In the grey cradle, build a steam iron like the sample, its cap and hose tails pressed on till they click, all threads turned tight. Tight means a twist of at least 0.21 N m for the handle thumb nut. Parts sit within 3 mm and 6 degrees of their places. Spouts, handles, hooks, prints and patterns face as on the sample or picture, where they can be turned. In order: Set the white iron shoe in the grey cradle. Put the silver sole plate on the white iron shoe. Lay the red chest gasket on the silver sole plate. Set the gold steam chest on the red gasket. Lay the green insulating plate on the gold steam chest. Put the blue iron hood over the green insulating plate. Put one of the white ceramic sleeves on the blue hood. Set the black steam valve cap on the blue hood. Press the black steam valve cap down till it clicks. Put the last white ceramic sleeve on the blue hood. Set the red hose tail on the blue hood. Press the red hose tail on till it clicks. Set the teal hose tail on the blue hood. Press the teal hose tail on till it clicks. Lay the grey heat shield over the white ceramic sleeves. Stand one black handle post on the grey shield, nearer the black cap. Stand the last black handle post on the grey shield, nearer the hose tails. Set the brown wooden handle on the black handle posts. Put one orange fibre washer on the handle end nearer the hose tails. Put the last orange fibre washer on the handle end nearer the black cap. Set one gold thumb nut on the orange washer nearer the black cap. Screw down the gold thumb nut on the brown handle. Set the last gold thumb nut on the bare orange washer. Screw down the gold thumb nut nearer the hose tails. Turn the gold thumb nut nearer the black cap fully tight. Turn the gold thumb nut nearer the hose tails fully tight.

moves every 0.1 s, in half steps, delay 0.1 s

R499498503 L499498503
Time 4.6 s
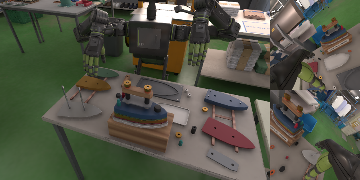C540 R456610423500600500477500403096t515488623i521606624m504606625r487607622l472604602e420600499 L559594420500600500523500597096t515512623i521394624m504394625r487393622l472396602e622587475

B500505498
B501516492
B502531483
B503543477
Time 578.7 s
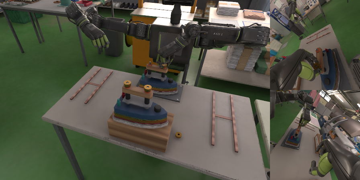C540 R455603457519598495576482438020t516522606i517571607m506544574r490541566l478539559e432595537 L537622448500600501600500500014t523469623i523436626m504442623r490458556l478458551e637580440

Lt489468485i497523491
Lt496476491i498518494m501506497
Lt496491498i499506498m501502499
Lt500501500i499499500m500499500
Lt499503500i499497500m500497500
Lt499505500i499495500m500494500
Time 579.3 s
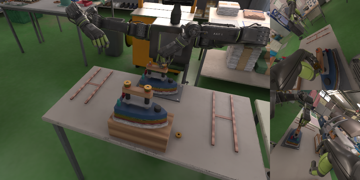C540 R455603457519598495576482438020t516522606i517571607m506544574r490541566l478539559e432595538 L537622448500600501600500500017t525471624i523435626m504442624r490458556l478458551e637580439

Lt494507500i500494499m501489501r500500503l500500503
Lt492506500i501496499m501489501r500501504l500501503
Lt493502500m502493501r500500505l501502506
Lm502498501r500500504l500501504
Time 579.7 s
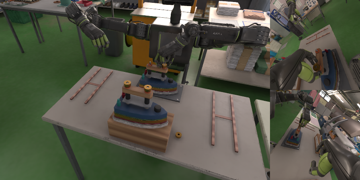C540 R455603458519598495576482438020t516522606i517571607m506544574r490541566l478539559e432595538 L537622449500600501600500499033t518478624i523429625m505430625r490458559l478459554e637580439

Lr500500503l500500503
Li500501500r500500502l500500502
Lr500500502
hold
L503496501t499507501i500493501m500493500r500501501l501500501
L503484501r500501501
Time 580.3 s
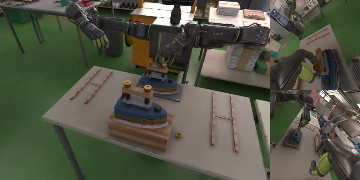C540 R455604458519598495576482438020t516522606i517571607m506544574r490541566l478539559e432595537 L537622449500600501600500499032t516477624i524430625m507429625r490458564l478460558e637580439

L503468501i500494500l500501501
L501446502t500502500r500501501l500501501e495476512
L504426502
L504408500500498500500
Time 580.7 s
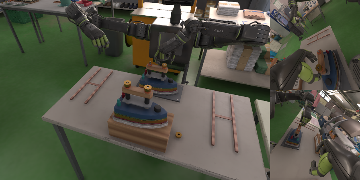C540 R455604457519598495576482438020t516522606i517571607m506544574r490541566l478539559e432595537 L537616449500600501600500499046t515483625i524423625m507422625r490459565l478461559e636578441

L504398495500496500500
L511398487500490500500e490460522
L516406477500482500500e495458526
L522432466500472500500
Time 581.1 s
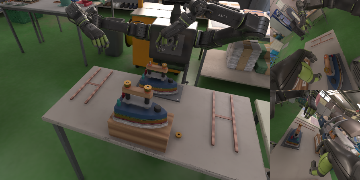C540 R455603458519598495576482438020t516522606i517571607m506544574r490541566l478539559e432595537 L537595447500600501600500503046t515483625i524423625m507422625r490460566l479461560e634570444

L526462457500466500500
L527492452500464500500
L526510450498464501500
L525520444497464499500
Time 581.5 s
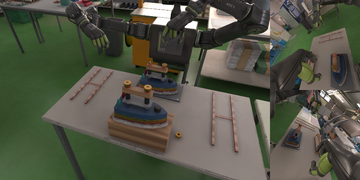C540 R455603458519598495576482438020t516522606i517571607m506544574r490541566l478539559e432595537 L542586439500600501597500526046t515483625i524423625m507422625r490460566l479461560e637566448

L521520437499464498500
L518520427500464500500e504500502
L513520419498466501500e497500499
L510520411498466501500e487502494
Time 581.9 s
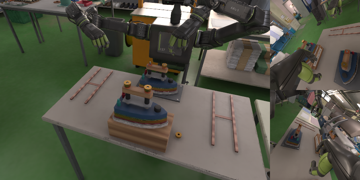C540 R455604458519598495576482438020t516522606i517571607m506544574r490541566l478539559e432595537 L546591425500600501586499551046t515483625i524423625m507422625r490460566l479461560e639567449

L506520404500466500500e477504488
L504520400498466501500e469504483
L501520400497468499500e464506482
L500524401497470499500e457510479
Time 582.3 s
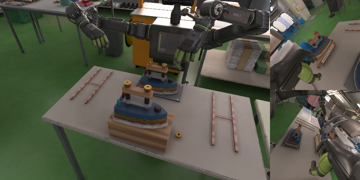C540 R455603458519598495576482438020t516522606i517571607m506544574r490541566l478539559e432595537 L547595404500600501570500571046t515483625i524423625m507422625r490460566l479461560e635568446

L499534403498472501500e455514478
L500548412498476501500
L500562421498478501500
L501574434497480499500
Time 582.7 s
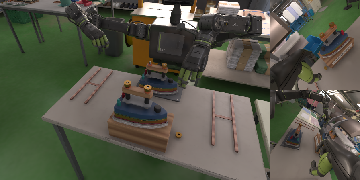C540 R455604458519598495576482438020t516522606i517571607m506544574r490541566l478539559e432595537 L547603383500600500554500584046t515483625i524423625m507422625r490460566l479461560e626571441

L501586446497484499500
L502594460500488500500e486534480
L502598471500492500500e492534482
L501598481498494501500e496536481
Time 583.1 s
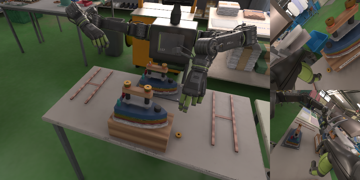C540 R455603457519598495576482438020t516522606i517571607m506544574r490541566l478539559e432595537 L547622370500600500543500590046t515483625i524423625m507422625r490460566l479461560e621579436

L500600488498496501500e497538483
L501590495e499534487
L502576499e498530489
L503552501
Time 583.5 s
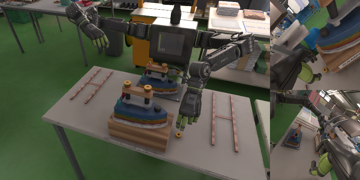C540 R455604458519598495576482438020t516522606i517571607m506544574r490541566l478539559e432595538 L546643367500600500540500592046t515483625i524423625m507422625r490460566l479461560e620586433

L503532501
L503514501
L503506501
hold
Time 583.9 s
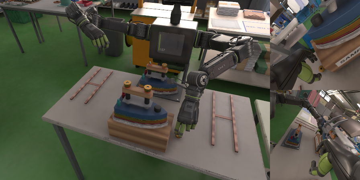C540 R455603458519598495576482438020t516522606i517571607m506544574r490541566l478539559e432595538 L546652367500600500540500592046t515483625i524423625m507422625r490460566l479461560e620590432

hold
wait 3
L503512501t500496500i500501500m500502500
L503526501500498500500t500490499i500504500m500504499r500500499l500499498
L503534501t500495499i500502500m500502499r499500500l501500500
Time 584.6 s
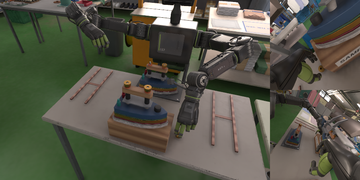C540 R455603458519598495576482438020t516522606i517571607m506544574r490541566l478539559e432595538 L546653367500600500540500592045t515483625i524423625m507423625r490460566l479461560e620590431

L501534502t500502500m500501500r500500501
L501532502r500500501l500500501
L503524501
L503514501
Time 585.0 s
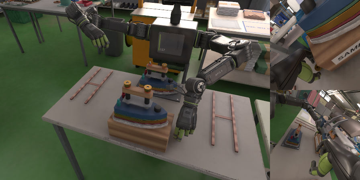C540 R455603457519598495576482438020t516522606i517571607m506544574r490541566l478539559e432595538 L546661367500600500539500592040t515480624i524425625m507425625r490460566l479461560e619594430

L503506501499500503500
hold
hold
hold
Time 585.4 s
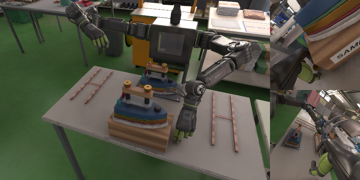C540 R455603458519598495576482438020t516522606i517571607m506544574r490541566l478539559e432595538 L546663367499600500539501592041t515481624i524425625m507425625r490460566l478461560e620595430

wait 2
Lt500494500i500505500m500505500
hold
Li500505500m500505500
Lt500496500i500505500m500505500
Lt500496500i500505500m500505500
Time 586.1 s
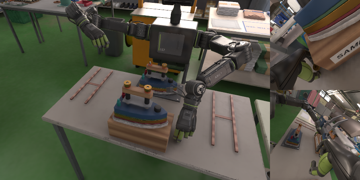C540 R455603458519598495576482438020t516522606i517571607m506544574r490541566l478539559e432595538 L546663367499600500539501592031t515476624i524430625m506430625r490460566l478461560e620595430

Lt500496500i500505500m500505500
Lt500495500i500505500m500505500
Lt500500499i500505500m500505500
Lt500496499i500501499m500502499
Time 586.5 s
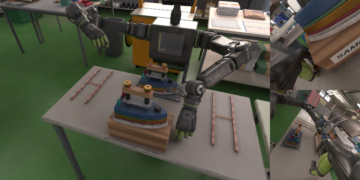C540 R455603458519598495576482438020t516522606i517571607m506544574r490541566l478539559e432595538 L546663367499600500539501592023t515473625i524435625m507435626r490460566l478461560e620595430

Lt501487497i499504499m499504498r500500498l501500498
Lt502478494i498507498m499507497r500500497
Lt502477493i498509497m499509496r500500497l501500497
Li498512497m500511496r500500497
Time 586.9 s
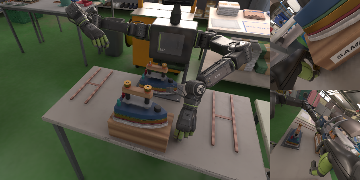C540 R455603458519598495576482438020t516522606i517571607m506544574r490541566l478539559e432595538 L546663367499600500539501592020t515471624i524436626m506436625r490460564l479461558e620595430

Li499512496r500500497l501500497
Lr500500497
Lr500500497l500500498
Lt501485496i498508498m500507497r500499497l500500498
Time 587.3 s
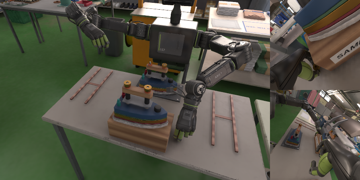C540 R455603458519598495576482438020t516522606i517571607m506544574r490541566l478539559e432595538 L546663367499600500539501592019t515471624i524436625m506437625r490460561l479461555e620595430

L501490502l500500498
L503478501r500499498l500499498e498484504
L503456501r500499498
L501434502
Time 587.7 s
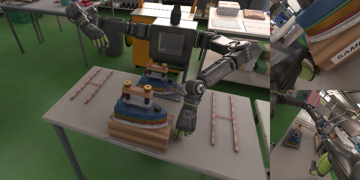C540 R455603457519598495576482438020t516522606i517571607m506544574r490541566l478539559e432595538 L546661366499600500539501592020t515471624i523436626m506437625r490459558l479460553e620594430

L501416502
L502404503t501483495r499499499l500499499
L500396507t501481494i499510497m499509497e495458515
L495394512500498500500t501479493i499511496m499510496r499499499l500499499e488454516
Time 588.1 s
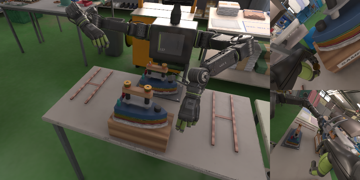C540 R455603458519598495576482438020t516522606i517571607m506544574r490541566l478539559e432595538 L546645367499600499539501592020t515471624i523436626m506437625r490458557l478459552e621587433

L491396519500496500500t501478493r500499499e484456516
L486400527500496500500e481458518
L476412542500494500500r500499500e478456522
L465428560500490500500
